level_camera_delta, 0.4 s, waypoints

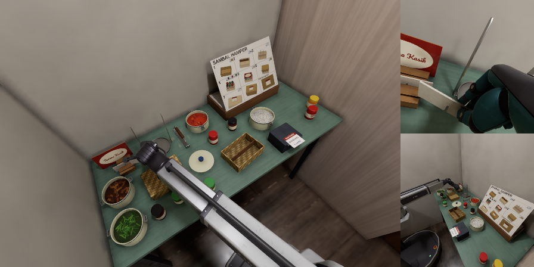R -350 736 475, -27 96 0, -21 -6 98, 0, tips 15 40 123, 24 54 121, 6 54 123, -8 29 68, -17 31 60. Base. Camera 847, -8 77 63, 99 11 0

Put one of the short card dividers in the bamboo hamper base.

R650486515498549500500t501508497i499497499m500496498r500500498l501500502
